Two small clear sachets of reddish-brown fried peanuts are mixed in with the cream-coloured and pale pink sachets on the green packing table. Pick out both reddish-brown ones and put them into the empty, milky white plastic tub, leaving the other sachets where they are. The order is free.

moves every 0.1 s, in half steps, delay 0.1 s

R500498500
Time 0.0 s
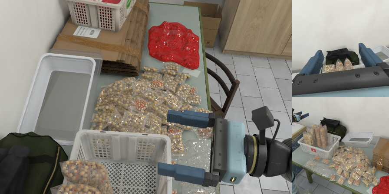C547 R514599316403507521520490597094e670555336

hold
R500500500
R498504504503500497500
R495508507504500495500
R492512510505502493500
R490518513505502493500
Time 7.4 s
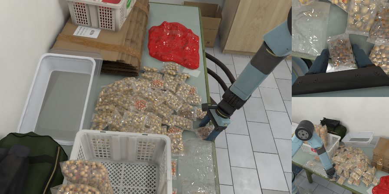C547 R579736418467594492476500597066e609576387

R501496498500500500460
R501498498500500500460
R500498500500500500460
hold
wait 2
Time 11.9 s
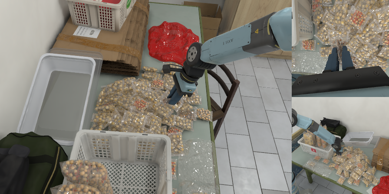C547 R531689421467595501484494598013e599562351

R386494509504506500500
R386496509504506502500
R386494509506506502500
R386494509506508500500e423538492
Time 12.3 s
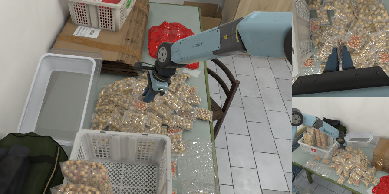C547 R507688423467594505488491599013e585568351

R386496509504506500500e411544480
R387496507504506500500e411550479
R386494509506506500500e414554478
R384494508506506502500e414558478
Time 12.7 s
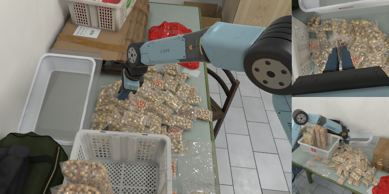C547 R482688425468594510493488599013e566578347

R386496509506506502500
R386496509506506500500
R388496510504506500500e419578486
R387500507504506500500e420586489
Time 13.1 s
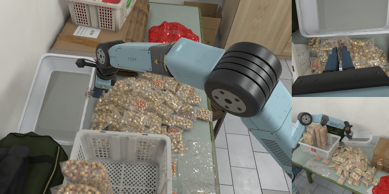C547 R458688426469594514497485599013e549593344

R388510508506506500500
R395530509
R404552506504504502500
R424574506
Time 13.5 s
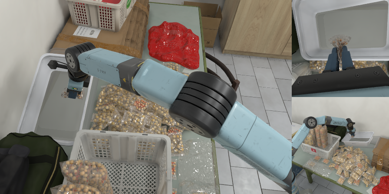C547 R436694427470594518500482598013e535613346

R442588504
R458590507
R468582504
R476568501
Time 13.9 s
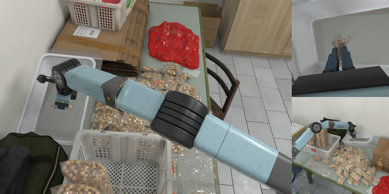C547 R426712428470594518501481598013e528630350

R480556501
R487540501
R491528501
R496512498
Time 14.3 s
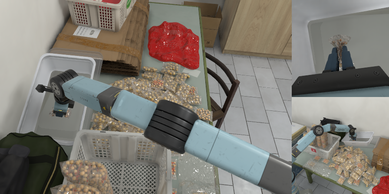C547 R422722428470593518501481598013e525638352

hold
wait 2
R500496500500500500540
R500496500500500500540
R503498499500500500540
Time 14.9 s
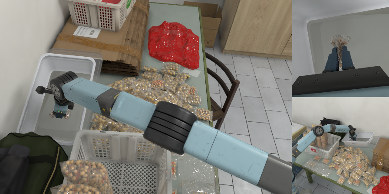C547 R422723428469593518501481598013e525639352

R503496499500500500540
R501496498500500500535
hold
hold
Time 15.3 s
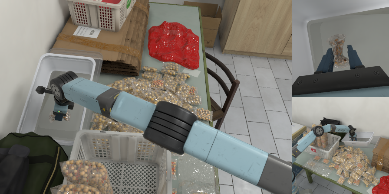C547 R422723428470593518501481598047e525639352

hold
R501492498
R505474498
R510452496
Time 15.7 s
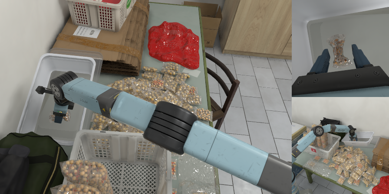C547 R422723428470594518501481598060e525638352

R516426492
R520410489
R527396487
R537394489
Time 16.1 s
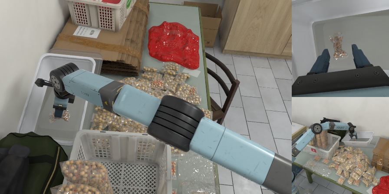C547 R426707427469593518501481598060e529625348

R560404492e541406478
R578422495497502501500e550400478
R597450501
R607476507496504500500
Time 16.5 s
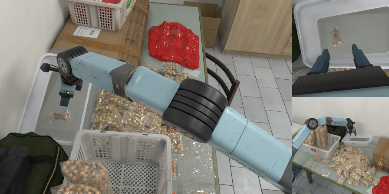C547 R439690426469593518502482598060e539605343

R614492512496504500500
R614498512496504500500
R613502510496504500500
R613504510496504500500
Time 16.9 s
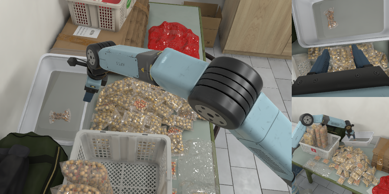C547 R462689429468594516505485599060e551591342

R615504511496504500500
R614502512496504500500
R614502512496504500500
R615502511496504500500
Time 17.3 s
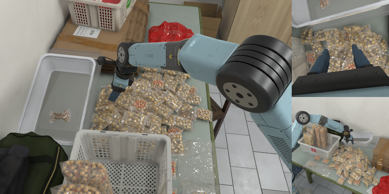C547 R486690432468594514507488599060e563580345

R613504510496504500500
R612504512494504500500
R614502512
R614502512496504500500
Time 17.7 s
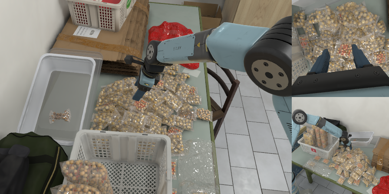C547 R509692434468594512510491599060e575572348

R613506510496504500500
R613510510496504500500
R612514507496504500500
R611522505496504500500
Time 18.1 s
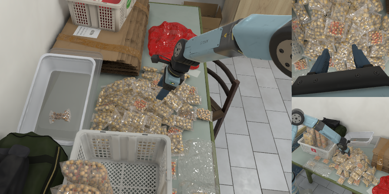C547 R533694437467594510513494599060e587567352

R606534500496504500500
R603540497496504500500
R594544493496502500500
R583542493496502500500
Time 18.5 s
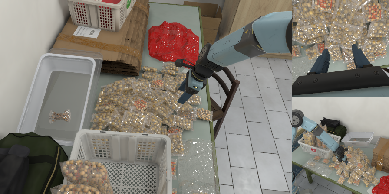C547 R555701437467594508516497599060e594566359

R570538494
R559530494497502501500
R545522495
R532518496498502499500
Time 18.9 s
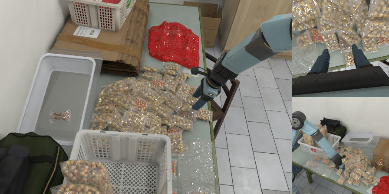C547 R568709437466594506517500599060e598567365

R516508498
R507502499
hold
hold
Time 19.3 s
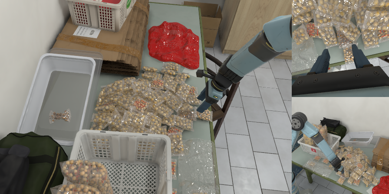C547 R571711436467594506518500598060e598567366

hold
R494514498500500500468
R488532497
R480552496
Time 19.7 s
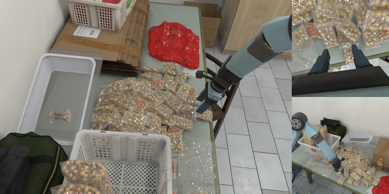C547 R570715436467594506518500598050e597569368

R478560495
R476566495
R480560496
R481550499
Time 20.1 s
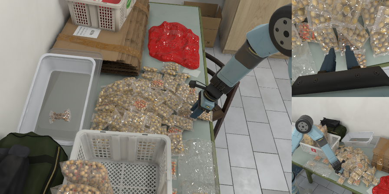C547 R565728435467594506518500598028e592576377

R486540503
R490530502
R493522501
R496510500
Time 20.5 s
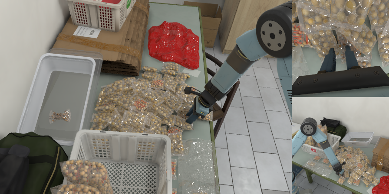C547 R563735436467594506518500598028e589581382

R498504499
hold
hold
hold
R498502490500500500509
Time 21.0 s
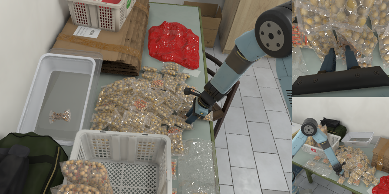C547 R563736436467594506518500598028e589581382

R495500481
R492500473
R491502470e495496491
R491500468e495496491
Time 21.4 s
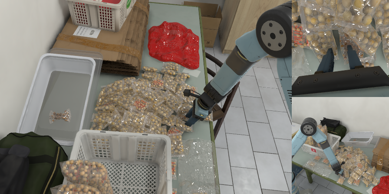C547 R562736432467594507518499598037e589580381

R494498474e497496492
R497492481e499494491
R499484491499502502500e502490486
R507470499499508502500e508482480
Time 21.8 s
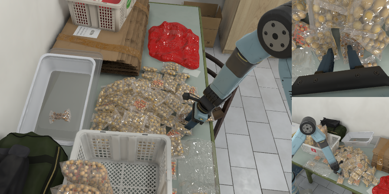C547 R561735428467594506518500598037e589578378

R515460506500514500500
R521462511500520500500
R523472514500522500500
R515482511500514500500
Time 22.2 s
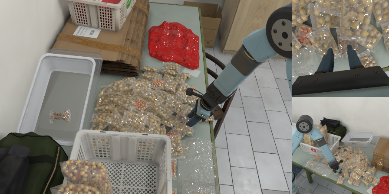C547 R564728430467594510529500596037e592574373

hold
hold
hold
R507502503500496500524
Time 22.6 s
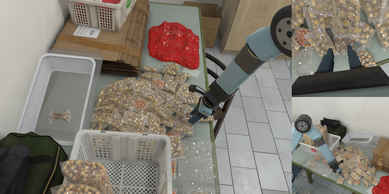C547 R565727431468594511533500594037e593573373

R511506509500492500500
R514510512500490500500
R513514512500490500500
R504516510500490500500
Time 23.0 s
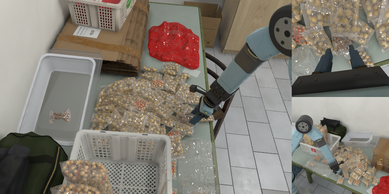C547 R567729432467594509528500596054e593575377

R494516508500492500500
R489516506
R488516504
R489514500
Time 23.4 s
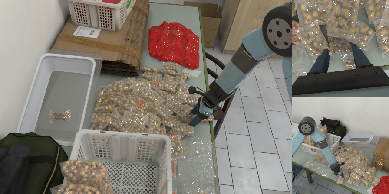C547 R566733434467594508523500597061e591579380

R494514500
R498508499
hold
hold
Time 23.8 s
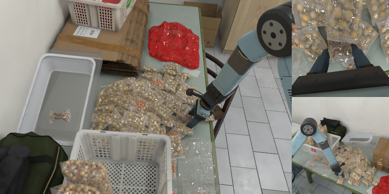C547 R565736434467594508523500597061e590580382

hold
hold
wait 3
R500498500500500500460
R500498500500500500460
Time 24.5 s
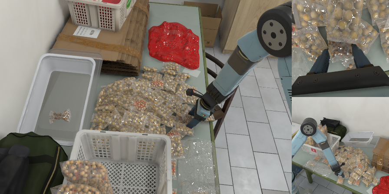C547 R565736434467594508524500597061e590580382

R500498500500498500460
R501498498500498500490
R501498498500500500490
R500498500500500500490
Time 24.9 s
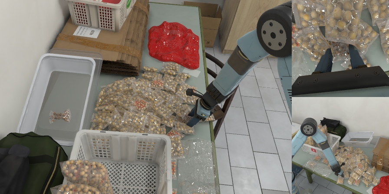C547 R565736434467594507523500597044e590580382

R500498500500500500490
R500498500502500501490
R502498501502500501490
R502498501500500500490
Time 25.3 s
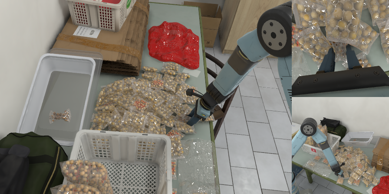C547 R565736434466594508523500597026e591580382

R500498500500500500490
hold
hold
hold
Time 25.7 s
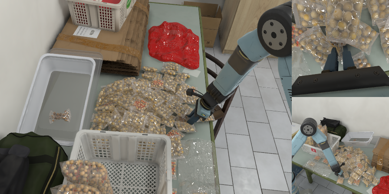C547 R565736434466594508523500597017e590580382

hold
hold
hold
hold
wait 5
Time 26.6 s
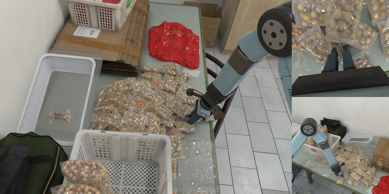C547 R565736434466594508523500597017e590580382

hold
hold
hold
hold
hold
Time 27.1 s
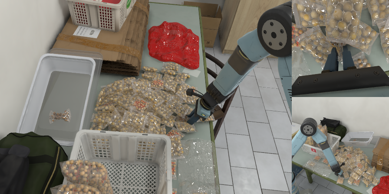C547 R565736434466594508523500597017e590580382

hold
hold
hold
hold
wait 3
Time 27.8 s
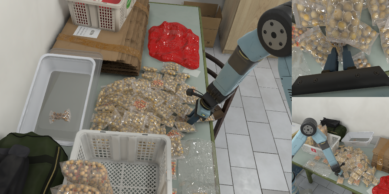C547 R565736434466594508523500597017e590580382

hold
hold
hold
hold
hold
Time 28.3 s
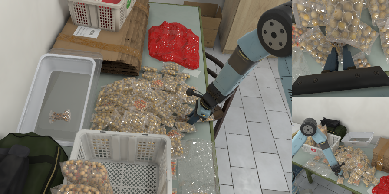C547 R565736434466594508523500597017e590580382

hold
hold
hold
hold
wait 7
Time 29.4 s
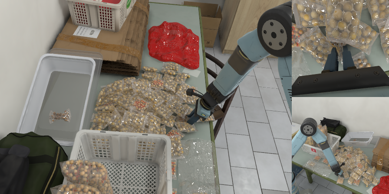C547 R565736434466594508523500597017e590580382

hold
hold
hold
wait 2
R501492498499500491497
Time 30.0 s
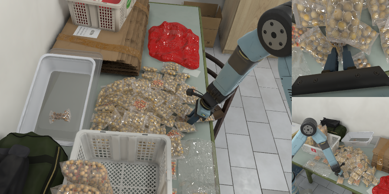C547 R565736434466594508523500597017e590580382

R503486499496500483496
R503480497494500474508
R510476498491500468497
R523472492494500472500
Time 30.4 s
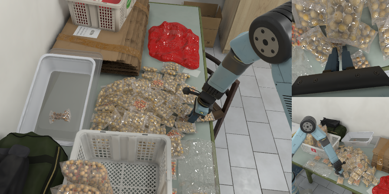C547 R566733434482598504523501597015e579580372

R541470489496500479500
R547466485498500490497
R541458484501500503500
R531446489505500515500
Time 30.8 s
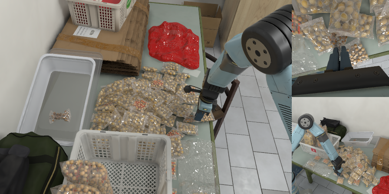C547 R574726431490599502523500597008e579577365

R518440494506500522500
R510444498505500524500
R505454498505500519500
R503472499502500512500
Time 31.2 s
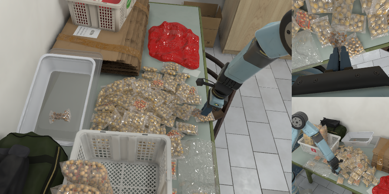C547 R577715431475597506523500597008e595567363

hold
hold
hold
hold
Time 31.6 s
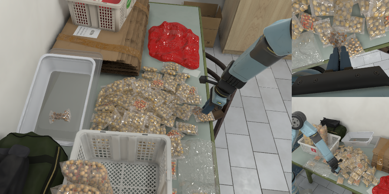C547 R577714431473596506523500597008e597567363

R489480500
R473458502502500501500
R457436504
R448422506502500501500
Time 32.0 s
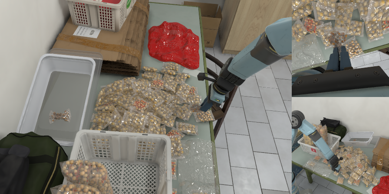C547 R572707431473596507523499597008e597564357

R435414506504498502500
R428414507
R416424511504498500500
R404438512
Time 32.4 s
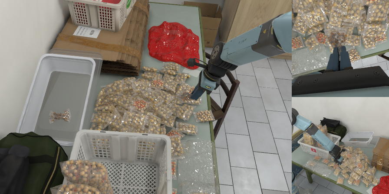C547 R557690433473596509522497598008e597561347

R393456512504500502500
R391474513504500502500
R387486512504498502500e436528497
R387492512
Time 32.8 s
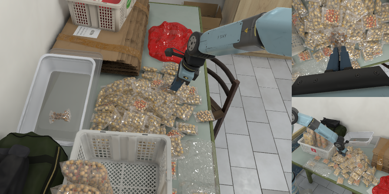C547 R534684435472595511521495598008e587565345

R385494511504498502500
R386496514
R386496514504498502500
R386496514
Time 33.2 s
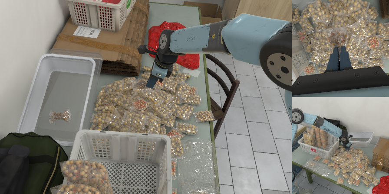C547 R510684438472595512520493598008e573573346

R387494512504500502500
R386494514506500502500
R385494511
R386494514503498503500
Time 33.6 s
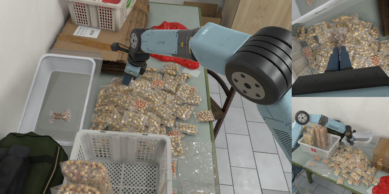C547 R486683440471595514520491598008e560583347

R386496514503498503500
R388494514504498502500
R386496514504498502500
R386496514
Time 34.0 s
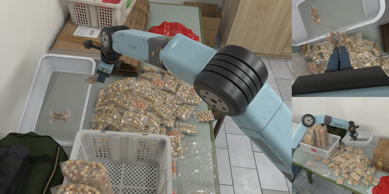C547 R462683443471594516518489598008e547598351

R386496514504500502500
R389500513506498502500
R394522510
R404546512
